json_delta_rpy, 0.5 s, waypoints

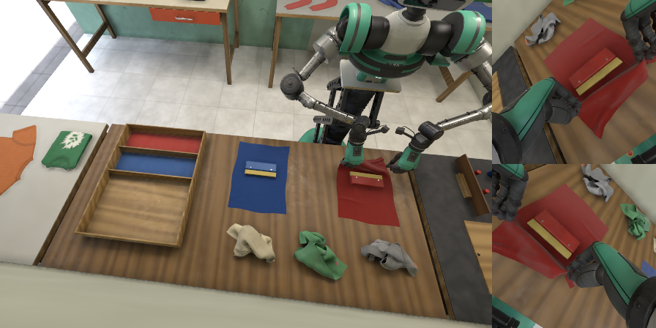R 413 -86 63, -29 5 -96, 95 16 -28, 0, tips 15 40 125, 24 51 126, 5 50 125, -13 47 121, -27 49 110. L 415 96 65, -27 -5 -96, -95 15 26, 0, tips 14 -43 123, 22 -52 126, 3 -50 125, -13 -51 121, -27 -53 109. Base. Camera 976 -518 962, -47 -5 -88, -12 99 1

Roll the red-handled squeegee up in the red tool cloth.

{"right": {"position": {"x": -0.2, "y": 0.2, "z": -0.1}, "rotation": {"roll": 0.0, "pitch": -0.1, "yaw": 0.0}, "thumb": {"thumb_x": 3.0, "thumb_y": 29.9, "thumb_z": -14.4}, "index": {"index_x": -4.9, "index_y": -18.5, "index_z": -8.2}, "middle": {"middle_x": 0.1, "middle_y": -6.9, "middle_z": -3.5}, "ring": {"ring_x": 0.0, "ring_y": 0.7, "ring_z": -0.1}, "little": {"little_x": 0.1, "little_y": 0.0, "little_z": 0.0}}, "left": {"position": {"x": -5.8, "y": 0.0, "z": -0.6}, "rotation": {"roll": -0.5, "pitch": -2.5, "yaw": 0.5}, "grip": 0.45, "thumb": {"thumb_x": 0.9, "thumb_y": 29.9, "thumb_z": 1.1}, "index": {"index_x": 2.1, "index_y": -29.5, "index_z": 0.1}, "middle": {"middle_x": 0.0, "middle_y": -29.2, "middle_z": 0.1}, "ring": {"ring_x": -0.2, "ring_y": -30.4, "ring_z": 1.4}, "little": {"little_x": -1.4, "little_y": -28.2, "little_z": 1.5}}, "base": {"forward": 0.0, "left": 0.1, "turn_left": 0.0}}
